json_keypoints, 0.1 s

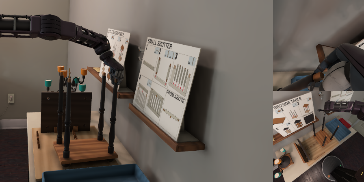R 686 -151 416, -1 0 -100, 76 -65 0, 6, tips 11 26 105, 13 52 105, 6 37 54, -8 34 48, -18 33 44. Base. Camera 271 -1473 707, 36 91 -23, 93 -35 9
{"arm": {"points": [687.0, -150.1, 535.7, 676.2, -142.1, 415.8, 696.3, -159.1, 415.7], "thumb": [11.4, 25.5, 104.6], "index": [12.9, 51.6, 105.2], "middle": [5.7, 37.3, 53.5], "ring": [-8.2, 33.6, 48.4], "little": [-17.9, 33.2, 43.7]}, "base": [0.0, 0.0, 0.000]}

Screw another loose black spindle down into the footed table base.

{"arm": {"points": [687.9, -149.0, 535.7, 680.8, -141.4, 415.7, 693.3, -157.0, 415.7], "thumb": [13.6, 40.1, 100.3], "index": [15.6, 38.2, 101.1], "ring": [-8.3, 33.3, 48.7], "little": [-17.7, 33.6, 43.3]}}
